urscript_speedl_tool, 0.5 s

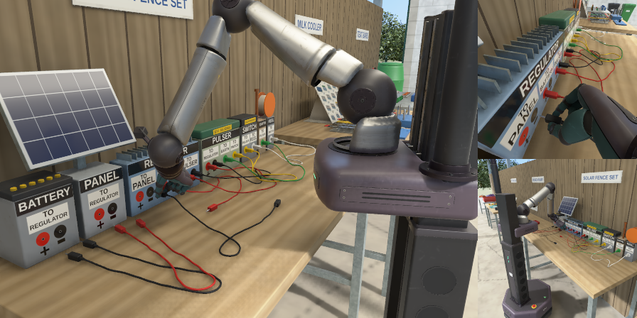R -211 369 958, -48 83 30, 53 0 85, 3, tips 16 34 124, 16 58 125, 7 45 62, -10 43 56, -22 42 51. Base. Camera 425, 0 27 96, 100 0 0

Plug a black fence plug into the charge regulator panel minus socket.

speedl(in_tool([0.018, -0.002, 0.013, -0.01, -0.01, 0.01]), a=5)
rq_move(254)
set_thumb([0.000, 0.000, 0.000])
set_index([0.000, 0.000, 0.000])
set_middle([0.000, 0.000, 0.000])
set_ring([0.000, 0.000, 0.000])
set_little([0.000, 0.000, 0.000])
set_base([0.000, 0.000, 0.000])
